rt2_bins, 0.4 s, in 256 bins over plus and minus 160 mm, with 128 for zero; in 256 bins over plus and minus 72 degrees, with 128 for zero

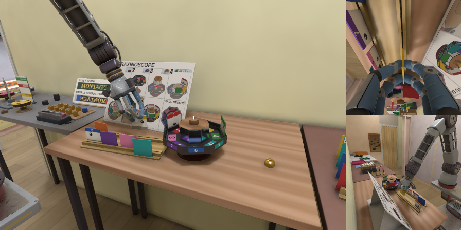R 754 -78 101, 8 -40 -91, 98 19 0, 0, tips 19 -7 147, 18 7 147, -18 6 146, -18 -7 146. Base. Camera 228 -565 380, 79 49 -37, 51 -86 -5

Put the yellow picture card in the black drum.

0 147 89 187 129 128 118 255 128 128 128 128 128 128 128 128 128 128 128 128 128 128 128
